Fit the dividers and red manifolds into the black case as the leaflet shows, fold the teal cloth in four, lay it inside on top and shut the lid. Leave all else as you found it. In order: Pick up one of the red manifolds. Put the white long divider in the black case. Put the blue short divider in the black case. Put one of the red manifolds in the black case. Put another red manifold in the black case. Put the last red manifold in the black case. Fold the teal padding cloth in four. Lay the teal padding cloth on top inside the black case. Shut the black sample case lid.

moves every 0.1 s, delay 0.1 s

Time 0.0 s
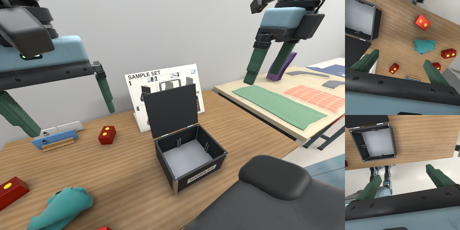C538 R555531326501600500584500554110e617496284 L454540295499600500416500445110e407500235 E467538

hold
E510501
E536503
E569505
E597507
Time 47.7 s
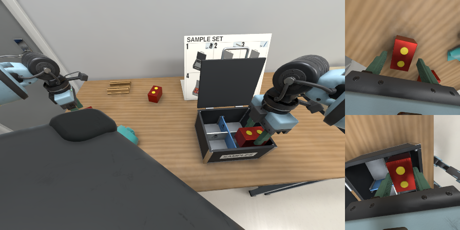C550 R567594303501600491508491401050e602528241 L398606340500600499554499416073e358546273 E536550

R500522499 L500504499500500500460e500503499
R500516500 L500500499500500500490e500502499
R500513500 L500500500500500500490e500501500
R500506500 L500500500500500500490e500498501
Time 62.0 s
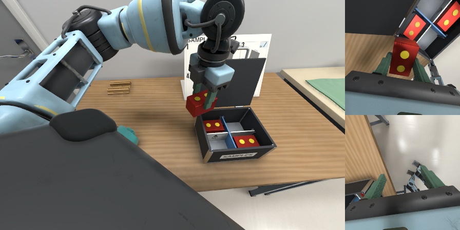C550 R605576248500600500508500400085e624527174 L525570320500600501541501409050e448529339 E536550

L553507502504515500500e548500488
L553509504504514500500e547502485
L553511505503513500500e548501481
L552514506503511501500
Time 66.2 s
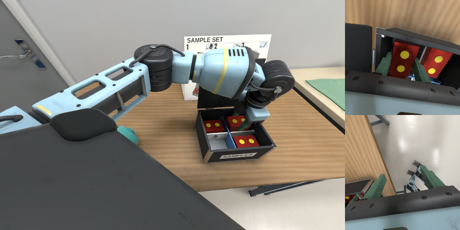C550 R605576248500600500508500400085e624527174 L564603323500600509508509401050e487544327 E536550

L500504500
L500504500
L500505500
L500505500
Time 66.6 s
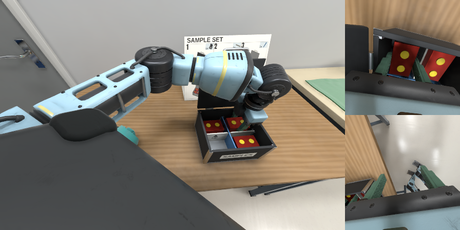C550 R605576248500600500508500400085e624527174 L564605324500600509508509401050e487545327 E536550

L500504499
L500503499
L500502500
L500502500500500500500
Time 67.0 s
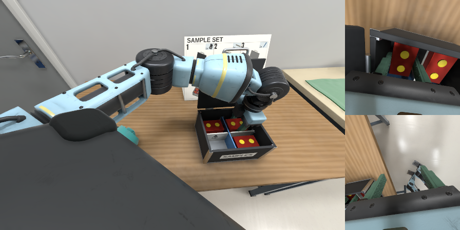C550 R605576248500600500508500400085e624527174 L564607324500600509508509401050e487546327 E536550

R500500500 L500499500
hold
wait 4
L500500500500500500510
L500500500500500500503
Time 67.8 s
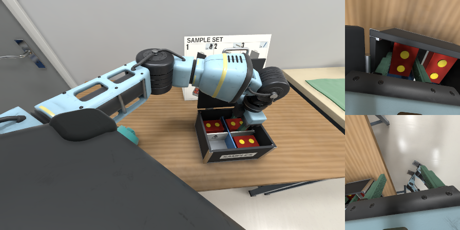C550 R605576248500600500508500400085e624527174 L564607323499600509508509401050e487546327 E536550

hold
hold
L500492500
L499476500
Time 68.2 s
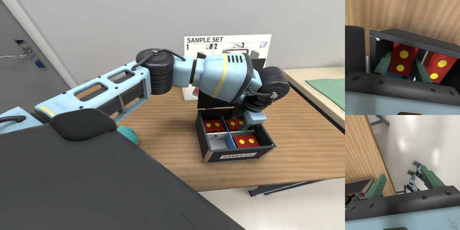C550 R605576248500600500508500400085e624527174 L564607324499600509508509401053e487546327 E536550

L498463500
L497461499
L489466496499500500500
L475475493495500500500
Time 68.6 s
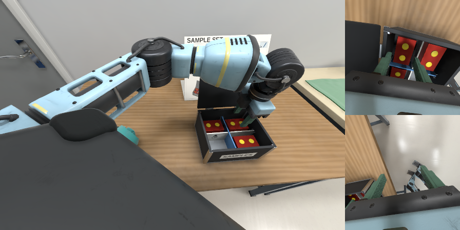C550 R605576248500600500508500400085e624527174 L564593323500600509508509401053e487539327 E536550

L463482492493500500500
L455487492494500500500
L452489493
L452490496
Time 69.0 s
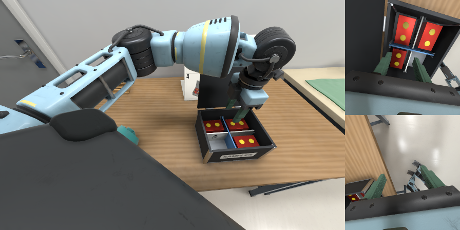C550 R605576248500600500508500400085e624527174 L552585321500600502508502400053e473536334 E536550

L452490499499500501526
L451491503
L451492506500500500525
L452494510e451497504
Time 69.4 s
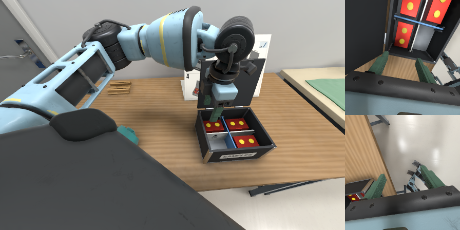C550 R605576248500600500508500400085e624527174 L528579320500600500508500400074e454535340 E536550

L453495514
L454496517
L455498519
L455498521
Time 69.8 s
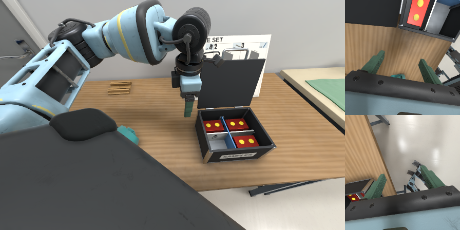C550 R605577248500600500508500400085e624527174 L508577326501600501508501400084e432535340 E536550

L456499521
L455500520
L463500515
L481500507500500501500
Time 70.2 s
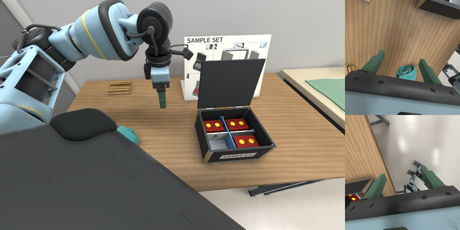C550 R605577248500600500508500400085e624527174 L488577335501600500508500400084e412538336 E536550

hold
hold
hold
B500501502
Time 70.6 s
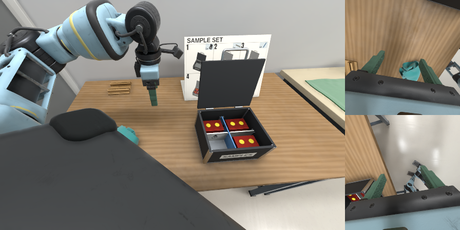C550 R605577248500600500508500400085e624527174 L483577336500600500508500400084e407538334 E536550

B499504510
B498508522
B497512534
B495517544
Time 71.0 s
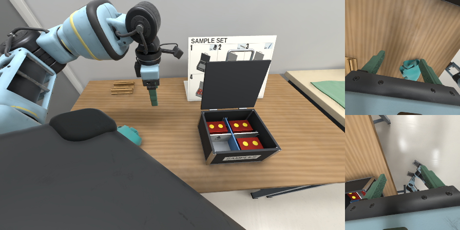C550 R605577249500600500508500400085e624527174 L483577336500600500508500400084e407538334 E536550

B494520553
B493523562
B493525569
B492527573
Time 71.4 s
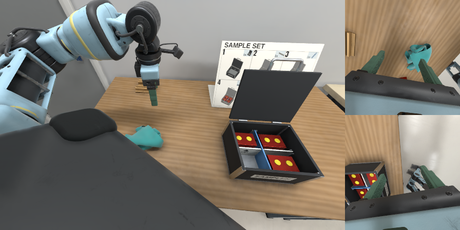C550 R605577248500600500508500400085e624527174 L483577336500600500508500400084e407538334 E536550

B491528576
B491528576
B492527575
B492526572
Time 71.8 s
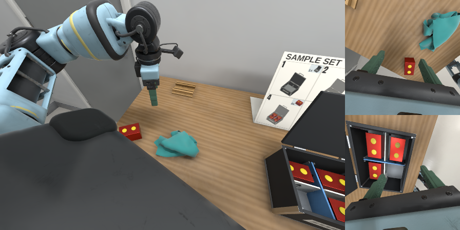C550 R605577248500600500508500400085e624527174 L483577336500600500508500400084e407538334 E536550

B493524567
B494522560
B494519551
B495516542
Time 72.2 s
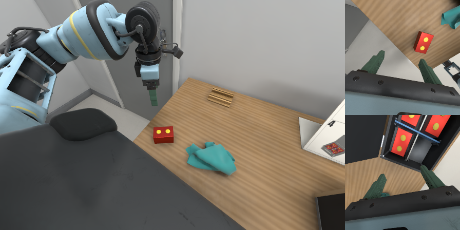C550 R605577248500600500508500400085e624527174 L483577336500600500508500400084e408538334 E536550

B497512531
B499507519
B500502508
hold
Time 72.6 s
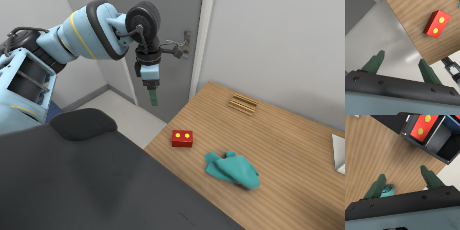C550 R605577248500600500508500400085e625527174 L484577336500600500508500400084e408538334 E536550

hold
hold
hold
hold
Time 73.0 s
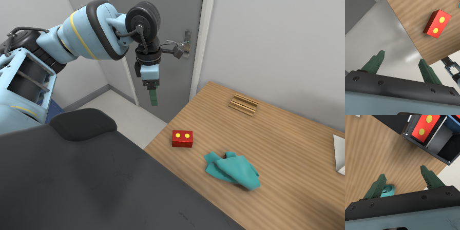C550 R605577248500600500508500400085e624527174 L483577336500600500508500400084e407538334 E536550

hold
hold
E492498
E470494
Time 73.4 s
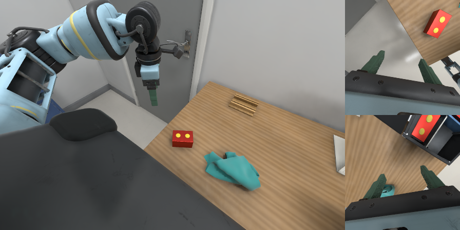C550 R605577248500600500508500400085e624527174 L483577336500600500508500400084e407538334 E536550

E437488
E404482
E381477
E374476
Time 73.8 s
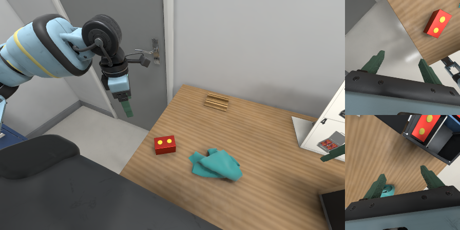C547 R596578277500600500535500406085e635528211 L454578327500600500536500407084e382539304 E520547

E384478
E409483
E445489
hold
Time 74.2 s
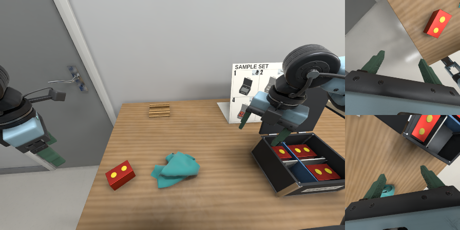C542 R564580315500600500574500433085e629530275 L415580295500600500575500434084e361541241 E492542

hold
hold
hold
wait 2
R479502494500501500500 L481500493
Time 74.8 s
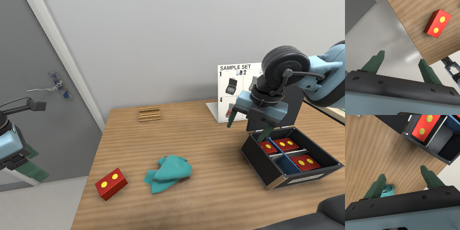C541 R559580319500600500578500437085e626530282 L411580290500600500578500438084e361541233 E489541

R457505489 L462500487
R448506486500501500500 L454501484
R449506486500502500500e464487527 L455501484
R450506487500502500500 L456500484
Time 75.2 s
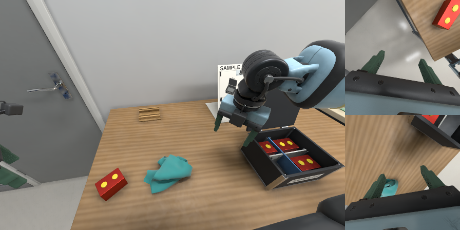C541 R544582315500600500577500436085e617528290 L398580285500600500578500438084e358543221 E489541

R450505488500502500500 L459499485
R450506487 L475500491
R450506487500501501500e453492519 L491500497
R450506487500502501500 L500500500
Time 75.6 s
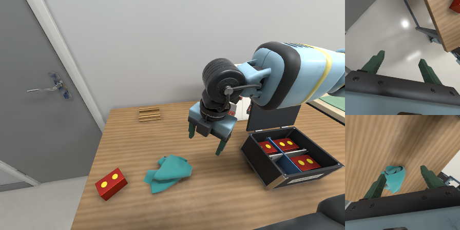C541 R522584309501600500575500434085e598524302 L382580280500600500578500438084e356544209 E489541

R450505487
R449505487500502500500
R450506487
R450506487500501501500e451500504
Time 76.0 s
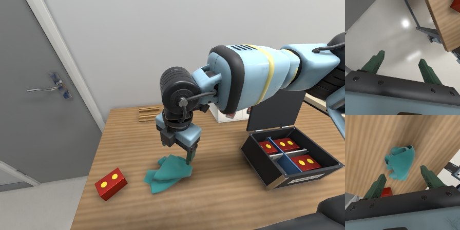C541 R499586303501600500573499432085e575521308 L382580279500600500578500438084e356544208 E489541

R450506487500502501500e449500500
R450506487e449502497
R450506487500501500500e450504494
R449505488500502501500
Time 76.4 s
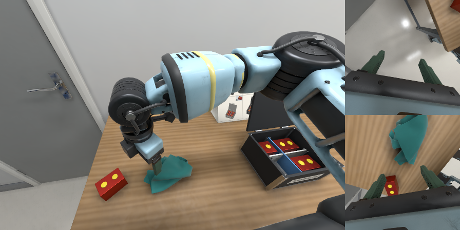C541 R477589298501600500572499430085e552522308 L382580279500600500578500438084e356544208 E489541

R450506487
R450506487500501501500
R453504488500502501500
R471503493e473510490
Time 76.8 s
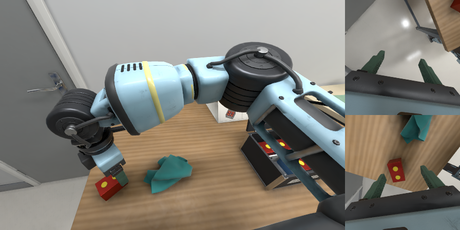C541 R455592292500600499570499429085e530526303 L382580279500600500578500438084e356544208 E489541

R491501498
hold
hold
R500518504501500500491
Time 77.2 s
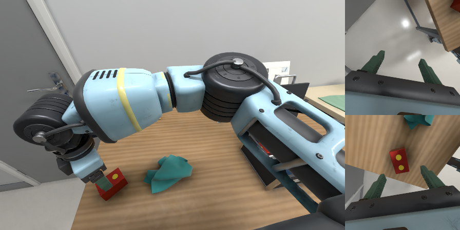C541 R448593290500600499569500428085e523528300 L382580279500600500578500438084e356544208 E489541

R500534507501500500489
R500537506
R500531505
R500527502
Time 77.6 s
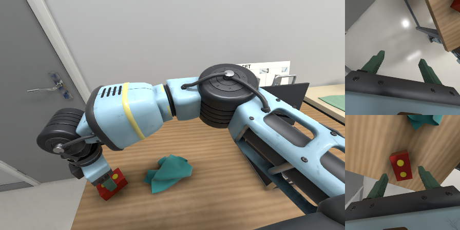C541 R448602292500600500569500428074e523534301 L382580279500600500578500438084e356544208 E489541

R500522500
R501513500
hold
hold
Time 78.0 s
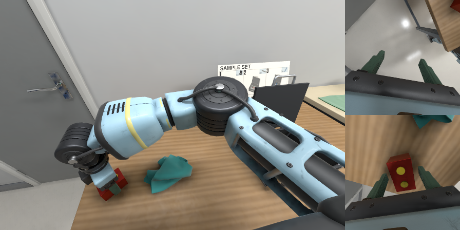C541 R448613293500600500569500428074e522540301 L382580279500600500578500438084e356544208 E489541

R500500500500500500460
R500500500500500500460
R500500500500500500460
R500500500500500500460
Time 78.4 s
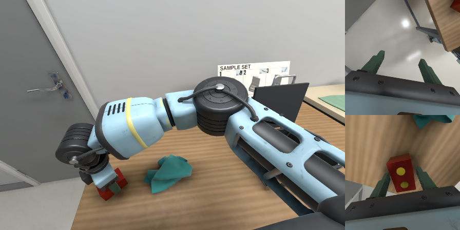C541 R448613293500600500569500428057e522540301 L382580279500600500578500438084e356544208 E489541

R500500500500500500490
R500500500500500500490
R500500500500500500490
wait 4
R500477500
R502456500
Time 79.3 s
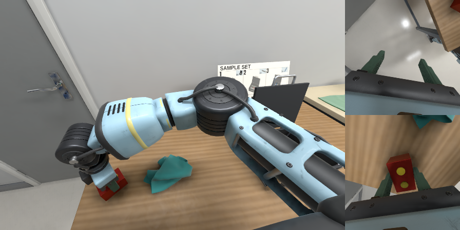C541 R448613293500600500569500428050e522540301 L382580279500600500578500438084e356544208 E489541

R513455501500502500500
R527468502500504500500
R540479504500506500500
R550488505500507500500e546485514
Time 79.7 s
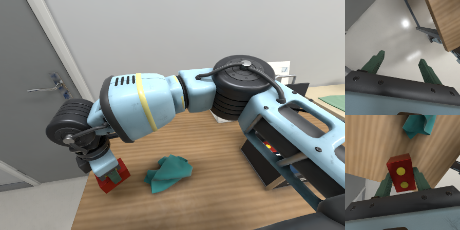C541 R456596293500600501566501425050e529530304 L382580279500600500578500438084e356544208 E489541

R553491504500507500500e551485511
R554491504500507500500
R554491503500506499500
R554489503500506499500
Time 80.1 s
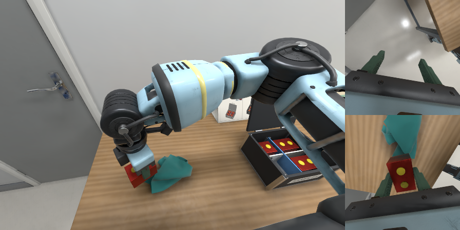C541 R479592295500600501558501419050e551524309 L382580279500600500578500438084e356544208 E489541

R554489503499506500500
R554489503499506500500e556492493
R553489503500506500500
R553490503500506500500
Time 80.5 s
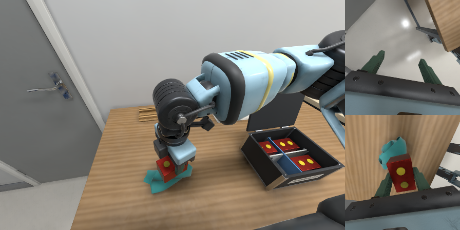C541 R502588296500600500551501414050e575521308 L382580279500600500578500438084e356544208 E489541

R553490503500506500500
R554490503500506499500e555501477
R554490502500505499500e555502472
R553490502500505500500e553507468
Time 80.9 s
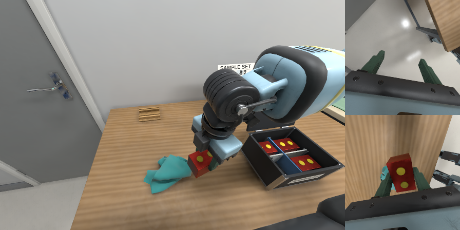C541 R526584297500600501543501410050e599521300 L382580279500600500578500438084e356544208 E489541

R553491503500506500500e552511464
R554492503500506499500e549514461
R554493503499506499500e544517459
R554493503499506500500e538520457
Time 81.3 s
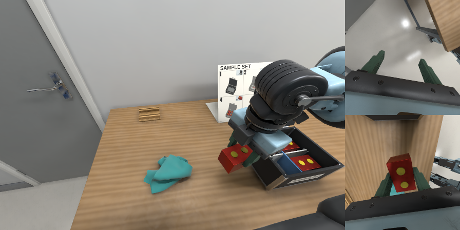C541 R549581298500600501535501406050e622526285 L382580279500600500578500438084e356544208 E489541

R554495503498506499500e534521457
R554496503497506499500
R554498503497507499500
R554501503497507499500
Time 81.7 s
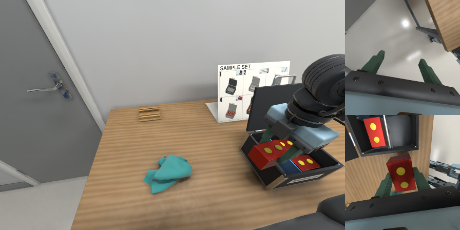C541 R573579300500600497526497403050e637536266 L382580279500600500578500438084e356544208 E489541

R554504503496508499500
R551505503496508499500
R532503502
hold
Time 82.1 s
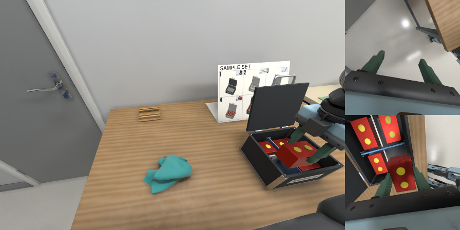C541 R595581300500600492515492401050e644545250 L382580279500600500578500438084e356544208 E489541

R500499501500500499500
hold
R500501501
R497510503
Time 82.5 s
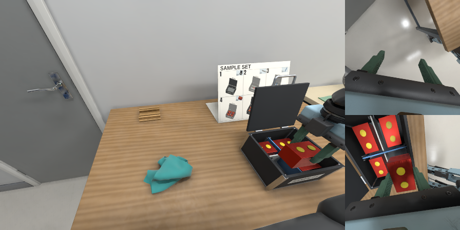C541 R596582301501600492515492401050e644545249 L382580279500600500578500438084e356544208 E489541

R494522504500499500500
R496530503
R499534501
R500532499500500500500
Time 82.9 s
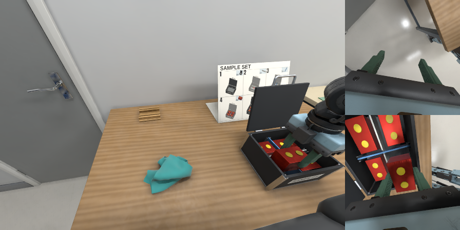C541 R594593302502600492516492402050e644546250 L382580279500600500578500438084e356544208 E489541

R500529499
R500524500
R500521500
R500517500
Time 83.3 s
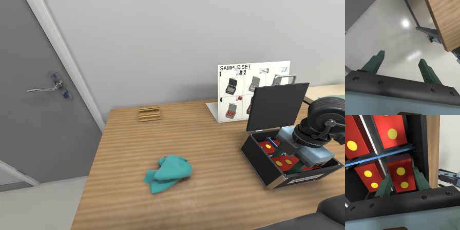C541 R594605302502600492516492402050e644547249 L382580279500600500578500438084e356544208 E489541

R500513499
R500507500
hold
hold
